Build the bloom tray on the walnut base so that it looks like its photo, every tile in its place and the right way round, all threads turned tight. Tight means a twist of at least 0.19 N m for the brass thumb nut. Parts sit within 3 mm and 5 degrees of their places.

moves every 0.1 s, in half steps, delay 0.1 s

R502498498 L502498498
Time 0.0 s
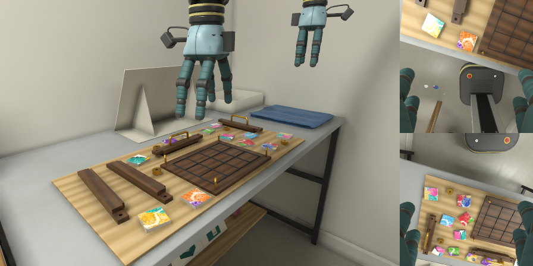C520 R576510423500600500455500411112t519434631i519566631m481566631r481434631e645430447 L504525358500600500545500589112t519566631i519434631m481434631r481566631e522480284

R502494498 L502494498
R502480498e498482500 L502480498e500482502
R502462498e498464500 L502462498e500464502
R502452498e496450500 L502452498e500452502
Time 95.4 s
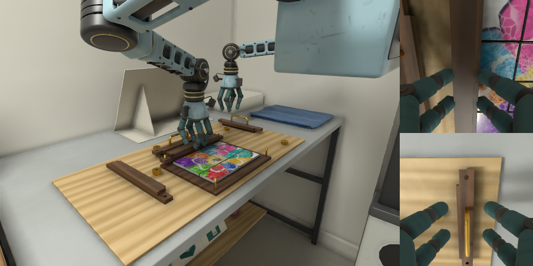C520 R532560495500600500569500573039t519472631i519528631m481528631r481472631e604494470 L496571422500600500572500431023t519519631i519480631m481480631r481519631e464488359

L500512498
L500510498
hold
hold
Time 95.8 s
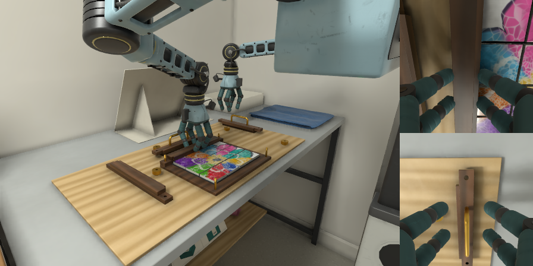C520 R532560495500600500569500573039t519472631i519528631m481528631r481472631e604494470 L497573422500600500572500431023t519519631i519480631m481480631r481519631e464489359

hold
Lt500493498i500511497m500511497r500490497
Lt499500500i500501500m500499500r500499500
Lt500502500i500498500m500498500r500502500
Lt500504500i500496500m500496500r500504500
Lt500505500i500495500m500495500r500505500
Lt500506500r500505500
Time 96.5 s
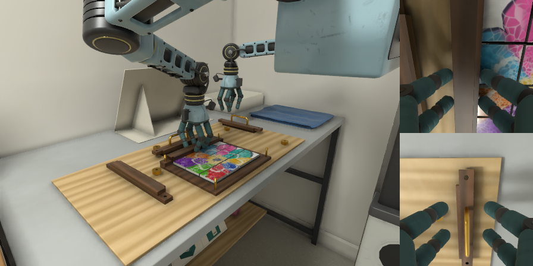C520 R532560495500600500569500573039t519472631i519528631m481528631r481472631e604494470 L496573422500600500572500431030t518523631i519476631m481476631r481523631e464489359

L500500496t500503500
hold
hold
hold
L498488498t500501500i500499500m500499500r500501500
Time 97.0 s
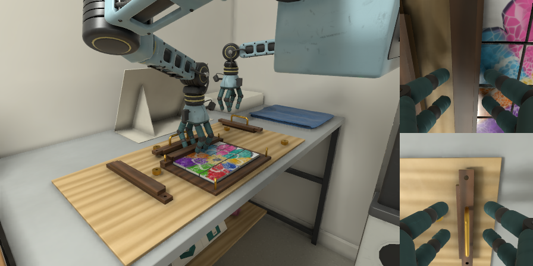C520 R532560495500600500569500573039t519472631i519528631m481528631r481472631e604494470 L496573422500600500572500431037t518527631i519473631m481473631r481527631e464489359

L495470495
L476458485500486500500i500499500
L441456467500462500500
L407464451500430500500
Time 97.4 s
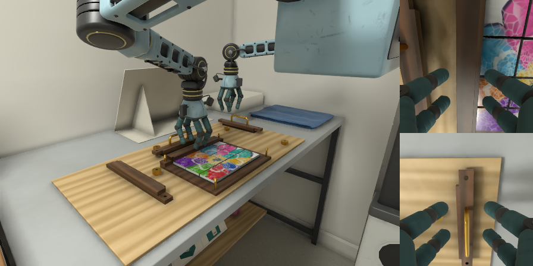C520 R532560495500600500569500573039t519472631i519528631m481528631r481472631e604494470 L492568420500600500578500437039t518528631i519473631m481472631r481528631e461486355

L382476440500400500500
L373486435500380500500
L371492434500368500500
L375494435500370500500
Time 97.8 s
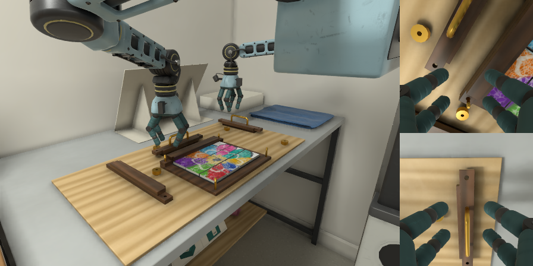C520 R532560495500600500569500573039t519472631i519528631m481528631r481472631e604494470 L474564411500600501599500488039t518528631i519472631m481472631r481528631e454484343

L380494438500378500500
L392492443498396500500
L407494449498418500500
L424496459500442502500
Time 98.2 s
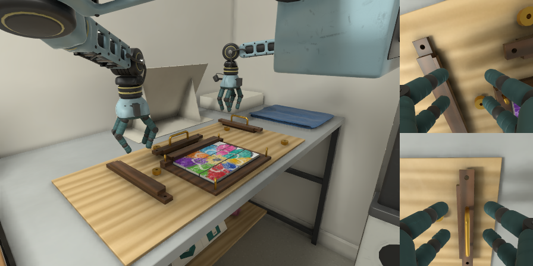C520 R532560495500600500569500573039t519472631i519528631m481528631r481472631e604494470 L452563400501600500580499561039t518528631i519472631m481472631r481528631e451483327

L445496469500462502500
L466498480500478502500
L485498490
hold
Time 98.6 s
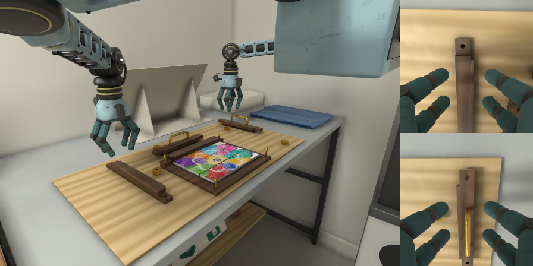C520 R532560495500600500569500573039t519472631i519528631m481528631r481472631e604494470 L444563396500600500568500574039t518528631i519472631m481472631r481528631e450483323

hold
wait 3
L504498500
hold
hold
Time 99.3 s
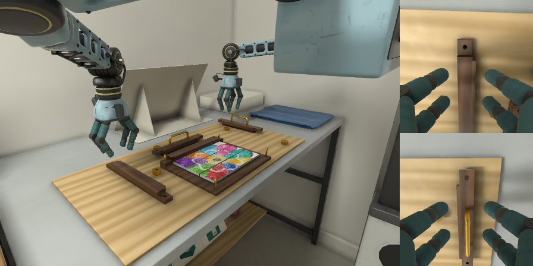C520 R532560495500600500569500573039t519472631i519528631m481528631r481472631e604494470 L444563396500600500567500574039t518528631i519472631m481472631r481528631e450483323

hold
hold
L514504484
L530508469
L550518450e498496462
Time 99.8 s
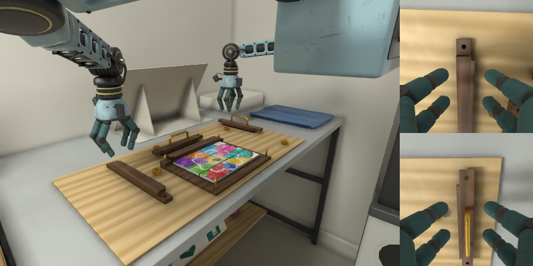C520 R532560495500600500569500573039t519472631i519528631m481528631r481472631e604494470 L445563395500600500568500574039t518528631i519472631m481472631r481528631e450483321

L564524439
L561534441
L552540450
L534544468498500498500
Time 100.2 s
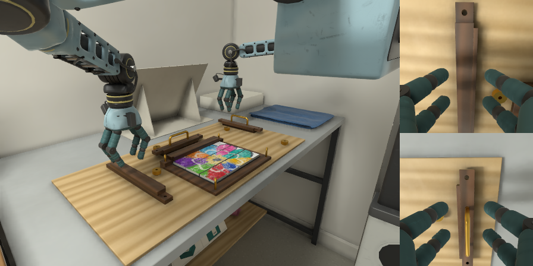C520 R532560495500600500569500572039t519472631i519528631m481528631r481472631e604494470 L455568385499600501567500574039t518528631i519472631m481472631r481528631e450484314

L520540480t500494500i500505500m500505500r500494500
L511530491t500490500r500490500
L505520495t500495500i500505500m500505500r500495500
Lt500495500i500505500m500505500r500495500
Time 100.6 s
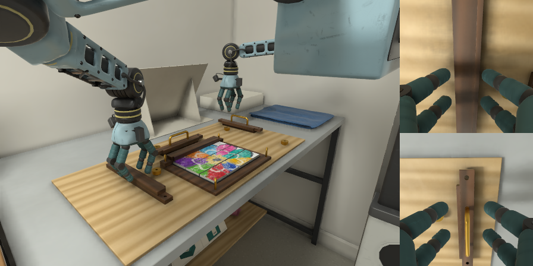C520 R532560495500600500569500572039t519472631i519528631m481528631r481472631e604494470 L459574382500600500568500574031t518523631i519475631m481475631r481523631e451486314

Lt500501500i500505500m500505500r500497500
Lt500499500i500502500m500501500r500498500
Lt500494498i500510497m500509497r500490497
Lt500487496i500518494m500517494r500481493
L502496500t500484494i500523491m500522491r500477490
L502480500i500522491
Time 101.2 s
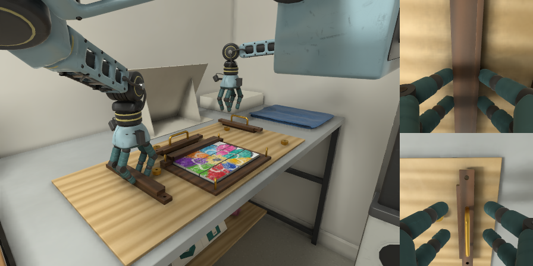C520 R532560495500600500569500573039t519472631i519528631m481528631r481472631e604494470 L459575382500600500567500574025t518520631i519479631m481479631r481520631e451486314

L506462501500498500500t500486495
L528444501500488500500r500479491
L556436503500476500500m500522491
L590446509500456500500
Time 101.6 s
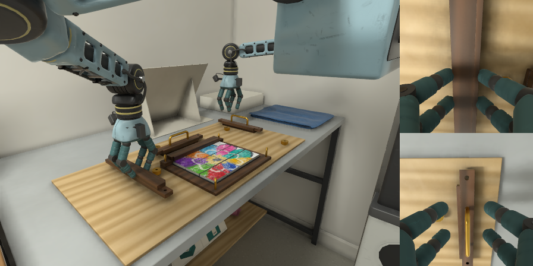C520 R532560495500600500569500573039t519472631i519528631m481528631r481472631e604494470 L461569382500600500565500576024t518519630i519479631m481479631r481519631e451484312

L611466511500438500500
L625484513500422498500
L629490513500412498500e505526561
L631490515500404498500e510530572
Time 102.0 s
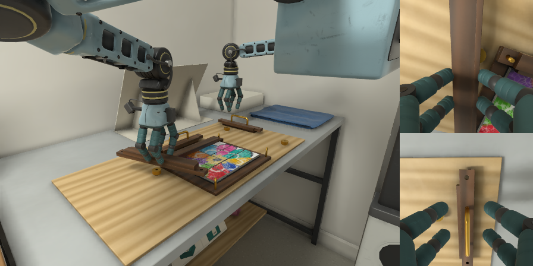C520 R532560495500600500569500572039t519472631i519528631m481528631r481472631e604494470 L480563385500600500532500595024t518519630i519479631m481479631r481519631e451486319

L631492513500400500500
L631492513500402498500
L629492513500404498500
L625492513500412498500
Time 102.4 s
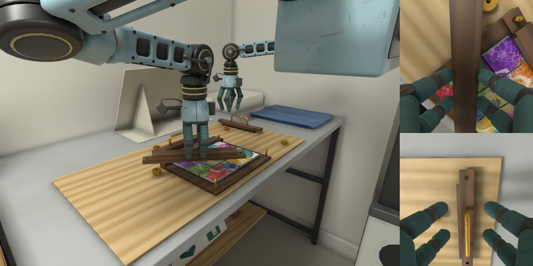C520 R532560495500600500569500573039t519472631i519528631m481528631r481472631e604494470 L503562388499600500474500596024t518519630i519479631m481479631r481519631e454494333

L621492512500422500500
L608498509500438498500
L590504509500454498500
L560512505500472498500
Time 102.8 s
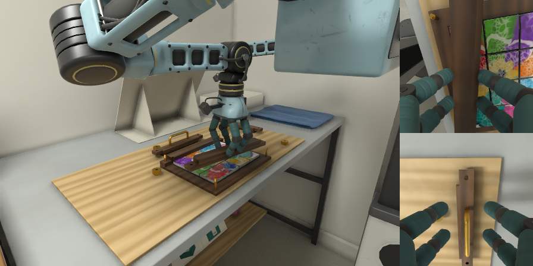C520 R532560495500600500569500573039t519472631i519528631m481528631r481472631e604494470 L523561390500600500434500575024t518519630i519479631m481479631r481519631e463503346

L534518502502486500500
L514516498
hold
hold
